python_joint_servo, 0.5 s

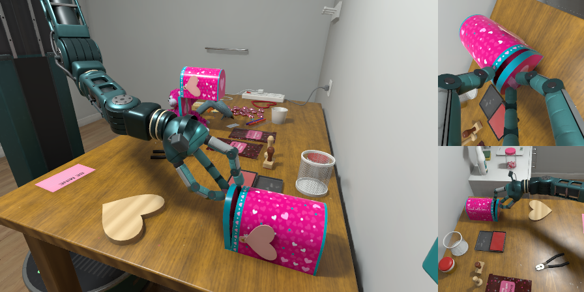R joints 29 27 51 98 -29 78, 675 -209 106, 69 0 -73, -73 0 -69, 29, tips 0 -35 152, 14 8 154, -14 8 154. Torso joints 714. Camera 784 -578 373, -28 86 -42, 95 33 3
arm.servo_j([0.500, 0.480, 0.888, 1.704, -0.504, 1.355])
arm.gripper.move(0.029)
arm.move_thumb(0.000, -0.035, 0.152)
arm.move_index(0.014, 0.008, 0.154)
arm.move_middle(-0.014, 0.008, 0.154)
torso.move(0.714)

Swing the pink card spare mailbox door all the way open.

arm.servo_j([0.561, 0.353, 0.961, 1.840, -0.587, 1.204])
arm.gripper.move(0.027)
arm.move_thumb(0.000, -0.034, 0.152)
arm.move_index(0.013, 0.007, 0.153)
arm.move_middle(-0.012, 0.007, 0.153)
